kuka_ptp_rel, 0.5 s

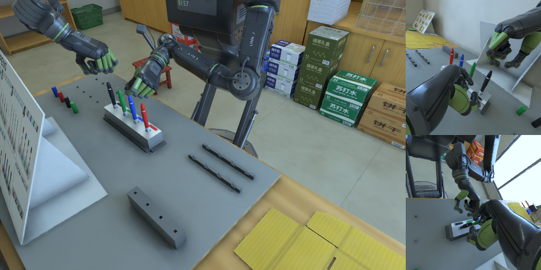R joints 94 24 -94 66 131 -86 -88, 494 -72 984, 0 1 -100, -62 79 0, 6, tips 17 32 106, 18 62 108, 6 43 74, -10 40 66, -22 39 60. L joints 40 12 -81 115 -29 -102 137, 454 -40 912, 68 -46 -56, -65 -74 -18, 8, tips 18 -31 106, 18 -64 108, 6 -43 74, -10 -40 66, -21 -39 60. Torso joints 409. Base. Camera 917 565 1361, -62 -42 -66, -54 84 -3

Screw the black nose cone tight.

R: PTP_REL {A1 -0.76, A2 -11.30, A3 -2.60, A4 -12.59, A5 -1.00, A6 -13.15, A7 -21.73}
R: GRIP(6.4)
L: PTP_REL {A1 -13.86, A2 -11.92, A3 10.70, A4 -13.79, A5 -18.73, A6 1.65, A7 10.73}
L: GRIP(8.5)
SET_torso({t1 1.6})
